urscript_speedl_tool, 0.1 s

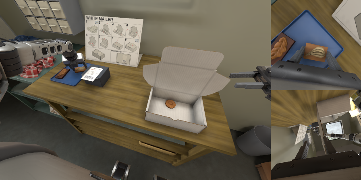R 408 285 310, -93 26 24, -25 0 -97, 50. L -382 434 594, -10 93 35, 96 0 28, 71. Base. Head 17 48. Camera 455, 0 74 67, 100 0 0

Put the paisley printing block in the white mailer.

speedl(in_tool([0.000, 0.000, 0.000, 0.00, 0.00, 0.00]), a=5) # right
rq_move(140) # right
speedl(in_tool([0.016, 0.001, -0.038, 0.00, 0.00, 0.00]), a=5) # left
rq_move(114) # left
set_base([0.000, 0.000, 0.00])
set_head([0.00, 0.00])
